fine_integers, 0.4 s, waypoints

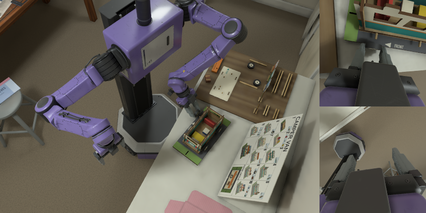R 329 -460 230, 0 0 -100, 0 -100 0, 94. L 382 1 40, 57 7 -82, 11 -99 -1, 38. Base. Camera 765 -580 1298, -37 33 -87, 70 71 -3
32950,-46046,23035,-31402,-25,-12,9400,38154,70,3997,-29491,-1503,-9380,3803,0,0,0

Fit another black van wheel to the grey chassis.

32956,-46013,23058,-31403,-24,-12,9400,39147,-165,3351,-29527,-1486,-9535,2876,-1,0,1
